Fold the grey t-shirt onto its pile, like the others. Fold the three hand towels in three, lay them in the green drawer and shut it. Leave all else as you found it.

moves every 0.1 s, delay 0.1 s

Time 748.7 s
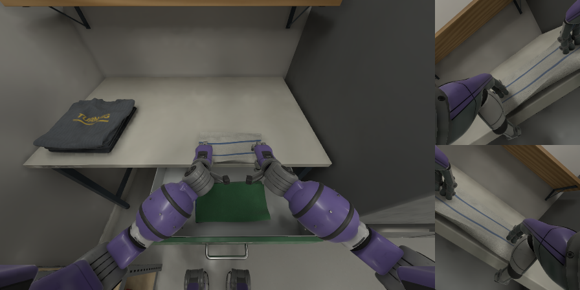C551 R541631332500594534501466594075t515503624i521592625m504593626r488592622e593590238 L490631332500594534500534406075t515497624i521407625m504406625r487408622e436602241 E500552

R500503499502500500500t500503500m500499499r500495500 L500504498502500500500m500505500
R500505497505500500500t500509501i500495501m500498500e500501492 L500505497504500500500t500496500i500504500m500504500r500503500
R500505496505500500500t500503500i500496500m500496500r500497500 L500505496505500500500t500498500m500501500r500505500
R500503496504500500500t500503500i500494500m500495500r500497500 L500504496504500500500t500493501i500506501m500503501r500505500
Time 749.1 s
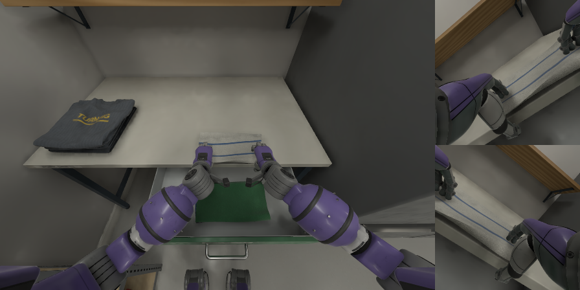C551 R541631332500592539500461592069t515507625i521591625m504592625r488589622e593591236 L490631332500592538500538408071t515495624i521408625m504408625r487410622e435603239 E500552

R500503496503500500500i500496500m500495500 L500503496503500500500t500498500i500504500r500502500
R500502495503500501500t500503500i500494500m500495500r500495500 L500503496502500500500t500495500i500507500m500505500r500505500
R500502495503500501500t500503500i500494500m500495500 L500503495503500500500m500505500
R499503495504500500500t500503500m500495500r500495500 L500503495504500500500t500496500i500507501m500507500r500505500
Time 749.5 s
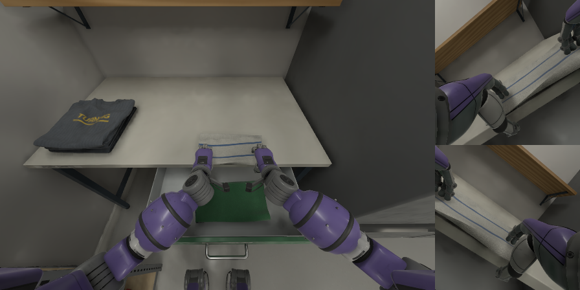C551 R541632330500590543501457590064t515509625i521587625m504588625r488585622e593591233 L490632331500590543500543410064t515490624i521411625m504410625r487414622e435603236 E500552

R499503495505500500500t500503500i500494500m500495500r500496500 L500503495505500500500t500496500i500507500m500505500r500505500
R500503495505500500500t500503500i500494500m500495500r500495500 L500503494505500500500m500507500r500505500
R500502495506500500500t500504500m500495500r500495500 L500503494505500500500t500497500m500505500r500505500
R500502495506500500500i500495500m500495500r500495500 L500503495506500500500t500497500i500505500m500507500r500505500
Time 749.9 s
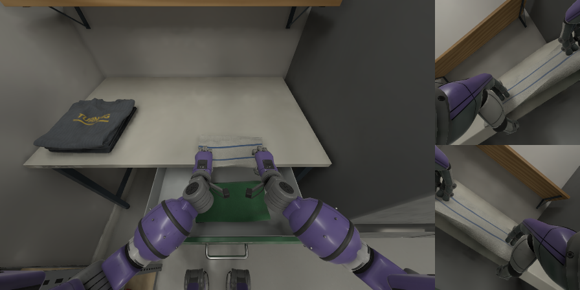C551 R541632329500587550500450587056t515513625i521583625m504584625r488581622e592592229 L490632329500587550500550413055t515486624i521416625m504416625r487418622e435603232 E500552

R500503495507500500500t500504500i500495500m500495500r500496500 L500503495507500500500t500497500i500506500m500505500r500505500
R500502495507500500500i500495500m500495500r500495500 L500503495507500500500t499497500m500505500r500505500
R500502495507501500500t500504500i500495500m500495500 L500503495507500500500t499497500i500505500m500505500r500505500
R500502496507500500500t500504500i500495500m500495500r500495500 L500503496507500499500t500497500i500505500m500505500r500505500
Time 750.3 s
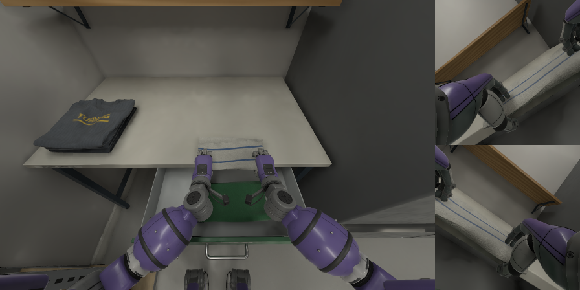C551 R541632327500581558500442581047t515517625i521579625m504579625r488576622e590594223 L490632327499581559500559419048t515483624i521420625m504420625r487423622e435604228 E500552

R500503496508500501500t500504500i500495500m500495500 L500503495507500499500t500496500i500505500m500505500r500505500
R500503496508500501500t500504500i500495500m500495500r500496500 L500502496508500500500t500496500i500505500m500505500r500505500
R499503496509500500500t500504500i500495500m500495500 L500503496508500500500t500496500m500505500
R499502496509500500500t500504500i500495500m500495500r500496500 L500503496508500500500t500496500i499505500m500506500r500504500
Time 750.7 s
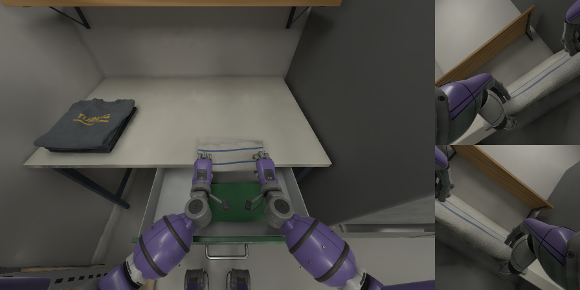C551 R541632326500574567501433574039t515521625i521574626m504575626r488573622e586596218 L490632326500574567500567426039t515479624i522424625m504424626r487427622e435604224 E500552

R500503496509500500500t500501500i500497500m500497500 L500503496509500500500i499505500m500506500
R500503496508500500500t501512497i500492498m500496498r500495500 L501503496509500500500
R500503497505500500500t502522494i499487497m500493498r500495500 Li500501500m500502499r500503499
Ri499487497m500493498 Lt501487497i500507499m500505498r500505499
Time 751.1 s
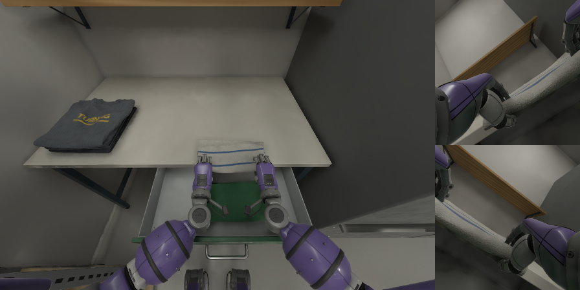C551 R541632325500565576500424565028t516528624i521570625m504571625r488569622e583597214 L490632325500565576500576435033t515476625i521427626m504428626r487429622e435604223 E500552

Rt501511497i499491498 Lt502479494i500512497m500508497
Rt499501500i500494499r500496499
Rt499497501i500496500m500498500 L500502499t500492498i500508498m500506499r500504500
Rt499495501i500497500 Lt499501501i500505500m500504500r500504500
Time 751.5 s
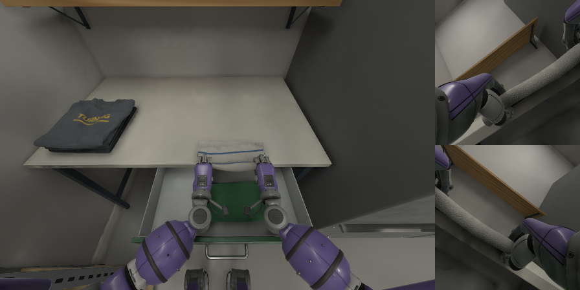C551 R541632325500565576500424565014t517538621i521566624m504568624r488566622e583597214 L490632325500565576500576435013t517460620i521432624m504432624r487432622e435604223 E500552

Rt499495501i500498500r500496500 Lt499505502i500503500m500503500
Rt499496501i500499500m500499500 Lt499505502i500502500r501504500
Rt499497501 Lt499504501m500503500r501505500
Ri500499500 Lt499503501
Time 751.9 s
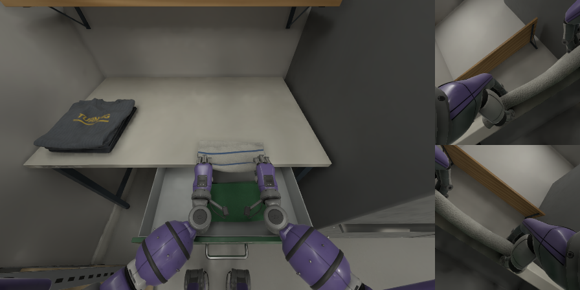C551 R541632325500565576500424565021t515532623i521567625m504568625r487565622e583597214 L490632325500565576500576435019t516466623i521432625m504432625r487434622e435604223 E500552

Rt500498501i500499500m500499500 Lt499502501i500501500r500504499
Lt499502501
hold
Lr500503499
Ri500499500 Lr500502499
R500502500t500499500m500499500
R499501500r500499499 L500502500t500501500m500502500r500501499
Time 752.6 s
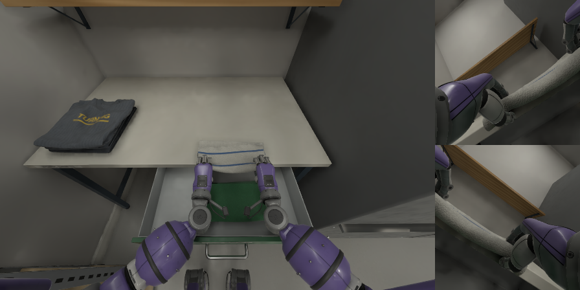C551 R541632325500565576500424565024t515529624i521567625m504568625r487565622e583597214 L490632325500565576500576435023t515470624i521432625m504432625r487434622e435604223 E500552

R500500501t499500500i500498500m500497500r500500499 L500500500i500503500m500503500
R500499501t500504499m500499500r500497499 L500499500t500497499i500501500m500502499r500503500
R500498500t501512497i500494498m500498499 L500498500t501490498i500504499m500503499
R500498500t502521494i500489497m500495498 L500498500t501483495i500508498m500505498
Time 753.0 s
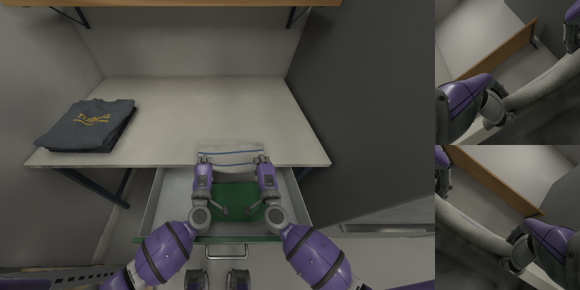C551 R541631325500565576500424565022t515530624i521566625m504567625r487565622e583597214 L490631325500565576500576435022t515470624i521432625m504433625r487435622e435604222 E500552

R500498500t503526490i499484495m500493498 Lt502477491i499513496m500507497
R500498500t502522491m500493498r500498500 L500499500t502476489i499515495m500508497r501502499
R500499500t502519491i499485495m500493498r500498500 L499499500t502482492i499513496r501502499
Rt502517492r500497500
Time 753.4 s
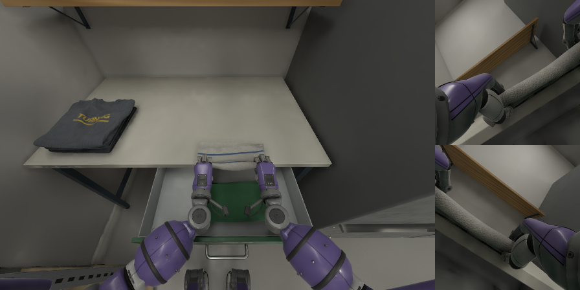C551 R541630325500565576500424565006t516542621i520562624m504564624r487562622e583597214 L490630325500565576500576435006t516457621i521436624m504436624r487437622e435604222 E500552

R500501500t502515493i500486495 L500501500500500500500r500502500
L500501500i500514496m501507498
Rt502518492i500484495m501492498r500498500 Lt503482491i500515495m501508498r500502500
Rt502519491 L500500500
R500501500 Lt502481491i499515495r500502500
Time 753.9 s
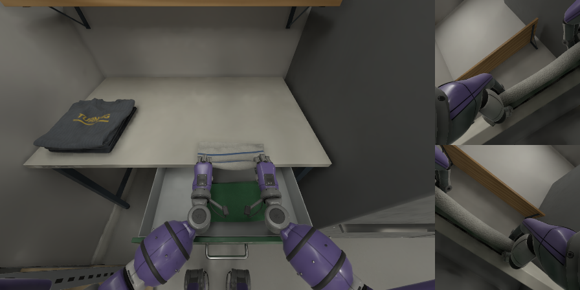C551 R541630325500565576500424565005t517542621i521562625m504563625r487561622e583597214 L490630325500565576500576435005t516457621i521436625m505437624r488438622e435604222 E500552

R500501499t502520490i499483494m500492497r500497500 Lt502481491m500508497
L500501499
Lt502481491i499516495r500502500
hold
Rt502521490
Lt503480490m500509497
Rm501492497
hold
Li500516494r500502499
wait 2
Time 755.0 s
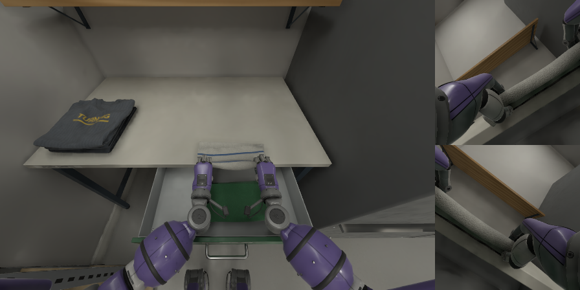C551 R541629325500565576500424565005t517542621i521562625m504563625r487560622e583597213 L490630325500565576500576435004t516457621i521437625m504438625r488440622e435604222 E500552

R500499500 L500499500
R500493501500500500500e494496495 L500492501500500500500e505495495
R500483502501500500500e488490492 L500482502501500500500e509486491
R500473502m500492497e486483491 L500473503e512479490
R501468502501500500500e487480491 L499469502501500500500e511476490
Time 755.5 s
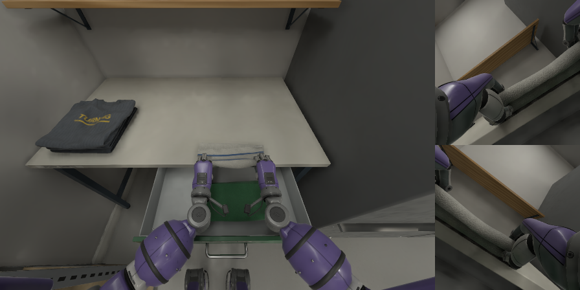C552 R540628326500564577500423564004t517543621i521562625m504562625r487559622e581598213 L490628326500564577500577436003t516456621i521437625m504438625r488441622e437604222 E500552

R500471501501500500500m500492497e489479492 L500471501e509476492
R500475501i500482494r500498499e490480495 L500475501501500500500e507476494
R500479500e491480495 L500478500e507477494
R500480499e491481494 L500480499e507477493
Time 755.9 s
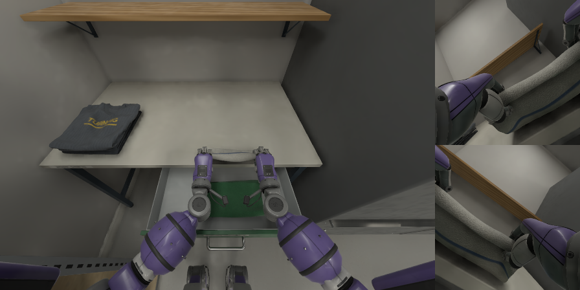C551 R541627333500563578500422563004t517543621i521562625m504562625r487558622e577600217 L490627334500563578500578437003t516456621i521437625m504438625r488441622e440605225 E500552

R500485497499500500500t501521490m500491497e490482493 L500485497499500500500e508478493
R500495496498500500500e490485493 L500495496497500500500e508481493
R500503496497500500500t501522490e491493495 L500503496497500500500e506490494
R500506497i498482493r501498500 L500506497e504498496
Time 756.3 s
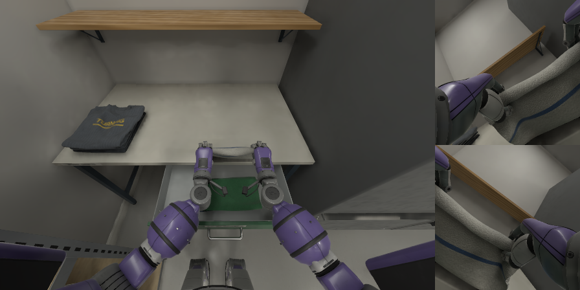C551 R541629342500563577500423563004t517542622i522561625m503561625r487557621e573602224 L490630342500564577500577436003t516456621i521437625m504438625r488441622e443606232 E500552

hold
Rt501523489m501491496
Rr500499500
hold
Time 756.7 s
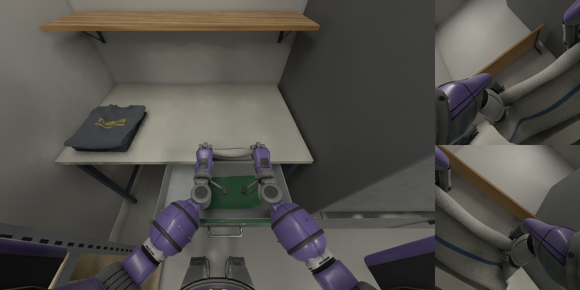C551 R541632342500565576500424565004t518543622i522561626m503561625r488556622e571603224 L490632342500565576500576435003t516456621i521437625m504438625r488441622e444606232 E500552

hold
hold
R501493496497500500500 L500492496496500500500e496499498
R501486492493501501500 L500486493493500500500e490499498
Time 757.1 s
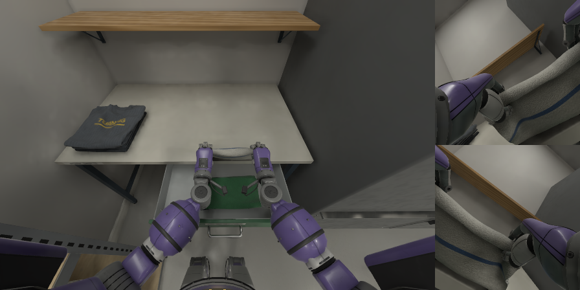C551 R541632342500565576500424565003t518543622i522561626m504561625r488556622e571603224 L490632343500565576500576435003t516456621i521437625m504438625r488441622e444606231 E500552

R500484489491500501500 L500483490491500500500e487498500
R500488489490500500500 L500487489490500500500e489499500
R501489490491500499500 L500489489491500500500
R500494489490500500500 L500494489491500500500i499516494
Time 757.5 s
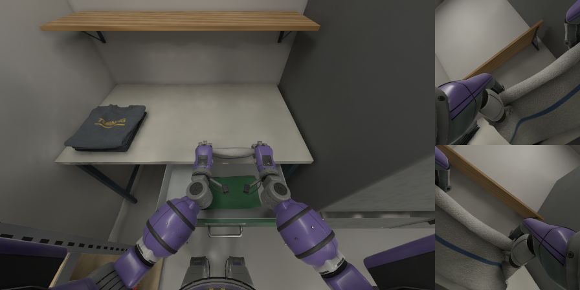C551 R541627339500573568501432573004t518543622i523561626m504561625r488556622e577601222 L490627339500573568500568427003t516456621i521437625m504438625r488441621e440605231 E500552

R499496488490500500500 L500495488490500500500
R500498488489500500500 L500497488489500500500t502480490
R500499488489500500500 L500499488489500500500r500501500
R500498488489500500500 L500499489489500500500
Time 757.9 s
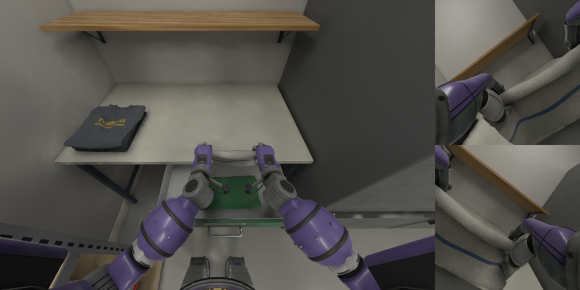C551 R541625333500582557501443582004t518542622i523561626m504561625r488556622e585597224 L490625333500582557500557418003t516456621i521437625m504438625r488441621e439605230 E500552

R500499492493500500500 L500499492
hold
R500500500
hold
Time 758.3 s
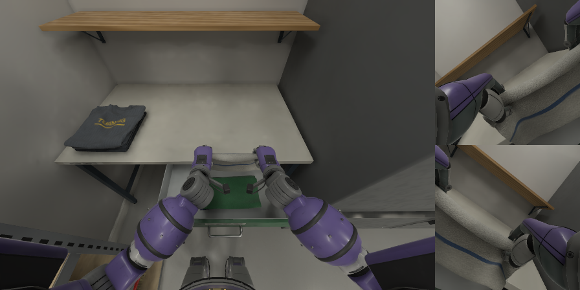C551 R541625329500588548501452588004t518542622i523561625m504561625r488556622e588595226 L490625330500587549500549413003t516456621i521437625m504439625r487441622e438605230 E500552

hold
hold
hold
L500499500499500500500
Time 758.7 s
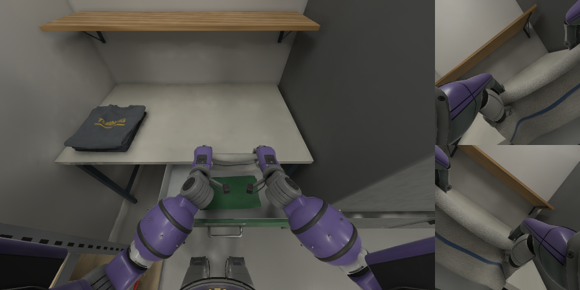C551 R541625329500587548501452587004t518542622i523561625m504561625r488556622e588595226 L490625330500587549500549413003t516456621i521437625m504439625r487441622e438605230 E500552

hold
hold
hold
hold
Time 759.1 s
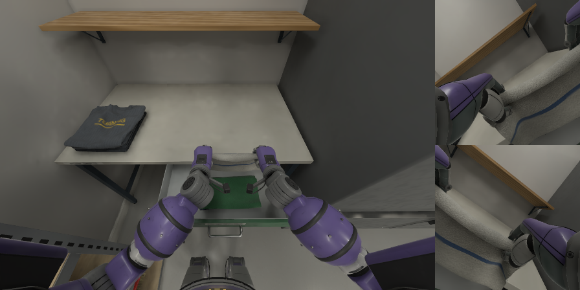C551 R541625329500587549501451587004t518542622i523561625m504561625r488556622e588595226 L490625330500588548500548412003t516456621i521437625m504439625r487441622e438605231 E500552

R499508503499499500500 L499508504
R497516506 L498516507499500500500
R497520508498500500500 L497520508
R498520507 L498519507499500500500
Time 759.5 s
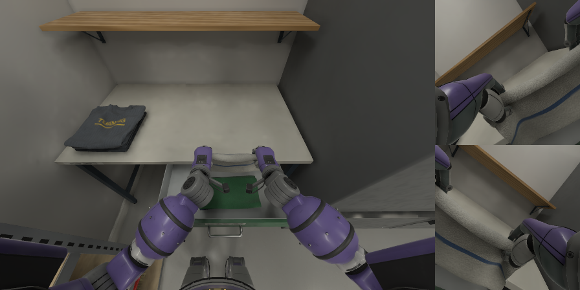C551 R540628331500588548500452588004t518542622i523561625m504561625r488556622e587596227 L490628331500588547500547412003t516456621i521437625m504439625r487441622e438605231 E500552

R499520507499500500500 L499520506499500500500
R500521506499500500500 L500520506498500500500
R500520506498500500500 L500520506e501500506
R500520505 L500520505499500499500e501500506
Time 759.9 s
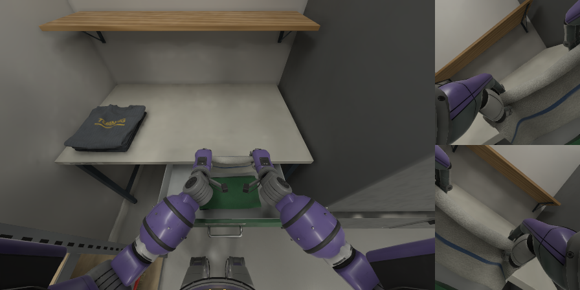C551 R540637334500589546501454589004t518542622i523561625m504561625r488556622e583598228 L489636334500589546500546411003t516456621i521437625m504439625r487441622e440605233 E500552

R500519504498500501500r500499500 L499519504499500500500
R500518502 L500518502498500500500
R500516498498500500500e497501501 L500516498498500500500e499499503
R500514493e499500497 L500514493498500500500e496499500
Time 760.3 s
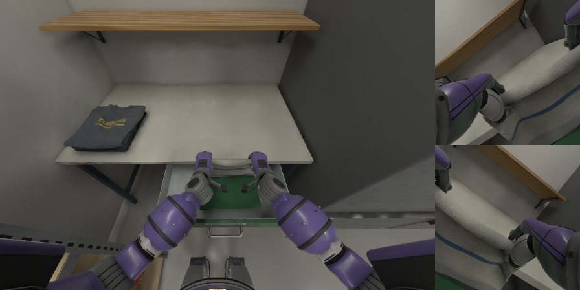C551 R540645335500590544501456590004t518542622i523561625m504561625r487556622e580600229 L489644335500590544500544410003t516456621i521437625m504439625r487441622e441605234 E500552

R500513488498500500500 L500514488498500500500
R500513485497500500500 L500514485497500500500
R501512484497500500500 L500512484497500500500
R501512484497500500500 L500511484497500500500
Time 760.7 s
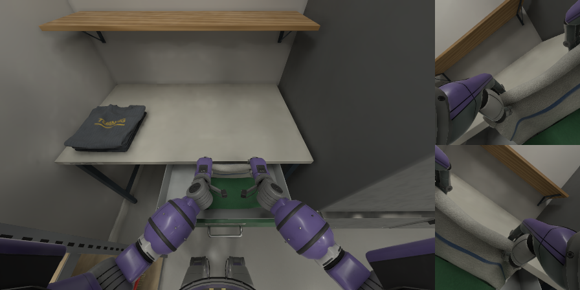C551 R540651331500591541501459591004t518542622i523561625m504561625r487556622e580600227 L489651331500591541500541409003t516456621i521437625m504439625r487441622e440605233 E500552

R500512485497500500500 L500512484497500500500
R500512485497500500500 L500512485497500500500
R500511486497500500500 L500512486497500500500
R500511488496500500500 L500510488497500500500
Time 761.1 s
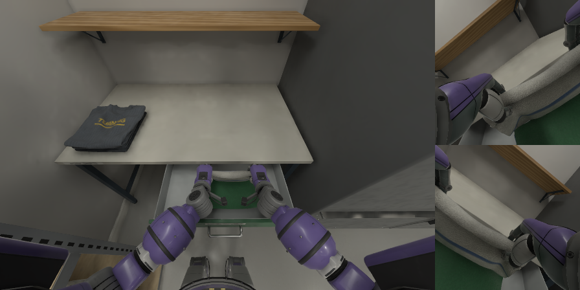C551 R540656325500593538501462593004t518542622i523561625m504561625r487556622e580600223 L489655325500593537500537407003t516456621i521437625m504439624r487441622e439605228 E500552

R500510489496500500500 L500510489496500500500
R500510490496500500500 L500510490496500500500
R500509491496500500500 L500509491496500500500
R500509492496500500500 L500508492496500500500
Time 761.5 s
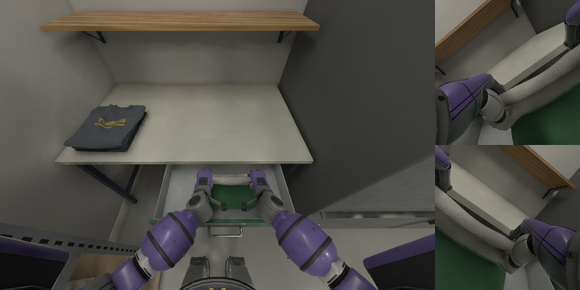C551 R540660320500594533501467594004t518542622i523561625m504561625r487556622e580599221 L489660320500594533500533406003t516457621i521437625m504439624r487441622e439605226 E500552

L500505496
R500502498i498482493
R500500500
hold
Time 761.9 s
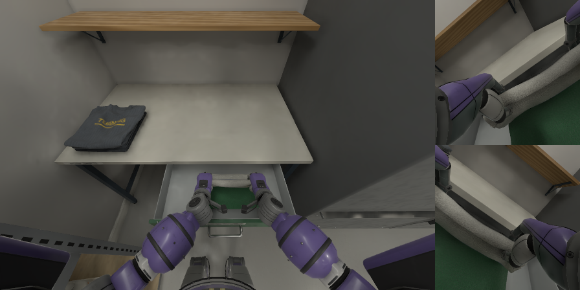C551 R540662317500595530501470595004t518542622i523560625m504561625r487556622e580599220 L489662318500595530500530405003t516457621i521437625m504439624r487441622e439605226 E500552

Ri497482493
hold
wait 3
L500500499
R500502497499500500500 L500503496499500500500
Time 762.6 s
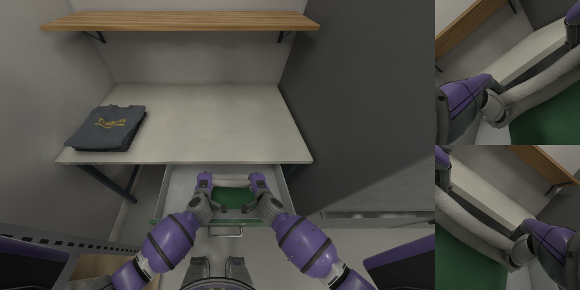C551 R540662317500595530501470595004t517542622i520561625m504560625r487555622e580599220 L489662318500595530500530405003t516457621i521437625m504439624r487441622e440605226 E500552

R500504494498500500500t502521490i500483494m501492497 L500505494498500500500t502480490
R500504493497500500500t501517493i500485495m501493498 L500504493497500500500t502481491i499515495
R500502494t501516494i500486495m501494498 L500501494t502484493i499513496m500506498e496499500
R500500495t499511496i499490496m500495498r500501500 L500500495t501488495i499510497m500505498
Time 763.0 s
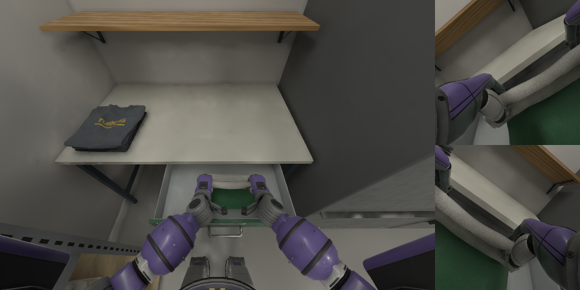C551 R540664315500596528501472596004t517541623i522560626m504560625r487555622e580599220 L489663316500596527500527404004t516457621i521437625m504439624r487441622e439605225 E500552

R500500495499500500500t498500499i499496498m500499499r500504500 L499500496499500500500t501490496i500509497m500504499
R500500496t498491501i499502500m500502500r500507500 L499500496t500495498i500507498m501503499r500499500
R500500496499500500500t498491502i499500500m500501500 L500500496499500500500t500505501i500503500m500499500r500497500
R500500496499500500500t498488501i500505500m500505500r500507500 L500500496499500500500t499513502i500498500m500496500r500493500
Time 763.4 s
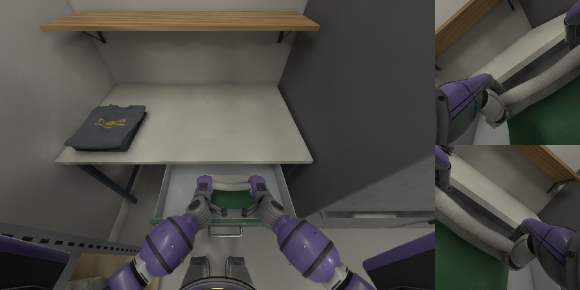C551 R540664314500596527501473596011t516536623i521561625m504562625r487560622e581599219 L489663314500596526500526404005t516458622i521437625m504439625r487441622e438605225 E500552

R500500496498500500500t498492501i500503500m500503500r500503500 L500500497498500500500t499512502i500499500m500497500r500495500
R500500497t499492500i500506500m500506500r500506500 L500500497t499515501i500494500m500493500r500493500
R500499498499500500500t500499500i500502500m500502500r500502500e505498502 L500499497499500500500t499507501i500497501m500498501r500497500
R500500497499500500500t501496500i500506500m500506500r500506500 L500500497499500500500t500507500i500494500m500494500r500494500
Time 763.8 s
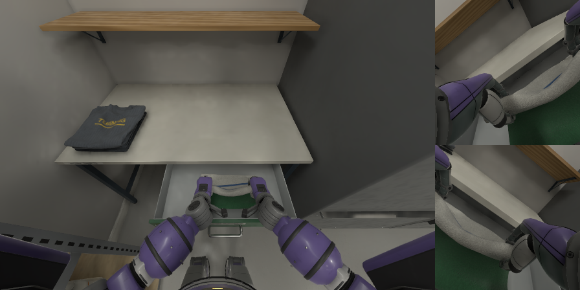C551 R540664312500597525501475597026t514525625i521566626m504566625r487566622e581598219 L489663312500597524500524403025t515474624i521434625m504433625r487433622e438605224 E500552

Rt501500500i500502500m500502500r500502500 L500500498t500501500i500497500m500498500r500497500
R500500497499500500500t500494500i500506500m500506500r500507500 L500500498499500500500t500504500i500494500m500494500r500494500
R500500498499500500500t500499500i500501500m500501500r500502500 L500500498t500501500i500498500m500498500r500498500
R500500498498500500500t500494500i500506500m500506500r500507499 L500500498499500500500t500506500i500494500m500494500r500494500
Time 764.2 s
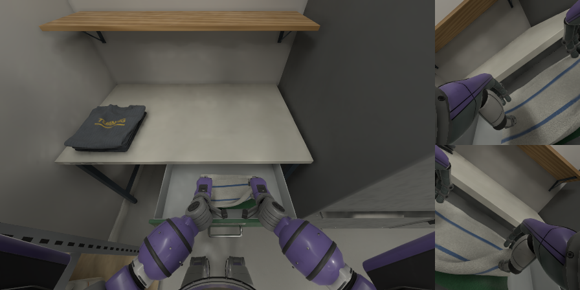C551 R540664311500597523501477597034t515522625i521571626m504571625r487572622e583598219 L489663311500597523500523403034t515478624i521429625m504429625r487428622e438605223 E500552

Rt500499500i500501500m500501500r500501499 L500500498498500500500t500502500i500498500m500498500r500498500
R500499499t500493500i500507500m500507500r500506500 Lt500507500i500493500m500493500r500493500
R500499499499500500500t500499500i500501500m500501500r500501500 Lt500502500i500498500m500498500r500498500
Rt500494500i500506500m500506500r500506500 L500500499499500500500t500507500i500493500m500493500r500493500
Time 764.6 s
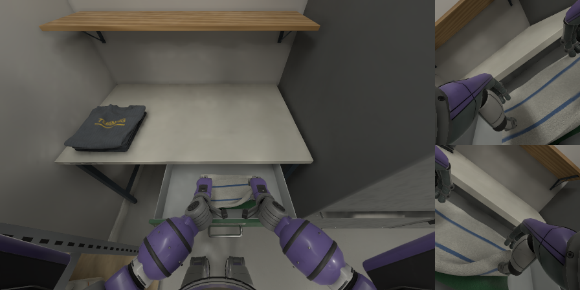C551 R540663310500598522501478598043t515518625i521576626m504576625r487576622e583598219 L489663311500598521500521402044t515483624i521423625m504423625r487423622e437605223 E500552

R500500499499500500500t500494500i500506500m500506500r500506500
R500500499499500500500
R500500500m500503500
hold
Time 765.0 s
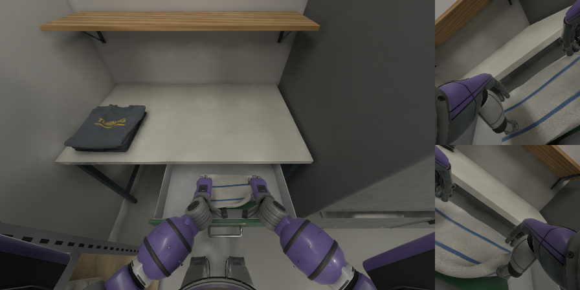C551 R540663310500598520501480598055t515512625i521582626m504582625r487582622e584597219 L489663310500598520500520402055t514488624i521418625m504418625r487418622e437605223 E500552

hold
R500500499t500498500i500502500m500502500r500502500
R500499499499500500500t500497500
R500499498t500495500i500504500m500505500r500505500
R500499499499500500500t500497500i500502500m500503500r500503500
